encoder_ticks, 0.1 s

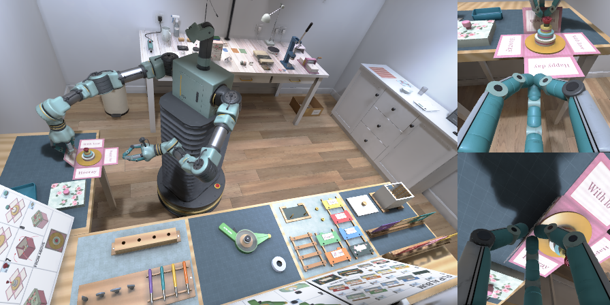R joints 79 22 -69 50 111 -118 -84, 655 -232 59, 0 0 -100, -86 51 0, 9, tips 0 -17 146, 9 4 146, -10 3 147. L joints 72 25 -118 123 -4 -76 -116, 483 -51 40, 73 -62 -28, -45 -75 48, 0, tips 0 8 147, 6 -4 147, -7 -3 146. Torso joints 308. Base. Camera 872 694 987, -62 -31 -72, -61 77 19
2952,2295,1260,2616,3313,709,1092,9,0,-17,146,9,4,146,-10,3,147,2863,2336,709,3448,2000,1184,730,0,0,8,147,6,-4,147,-7,-3,146,308,0,0,2048

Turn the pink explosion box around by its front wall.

2955,2283,1265,2577,3299,719,1060,41,0,-31,147,23,13,147,-24,13,147,2863,2336,709,3448,2000,1184,730,0,0,4,145,1,-1,144,-3,0,144,308,0,0,2048
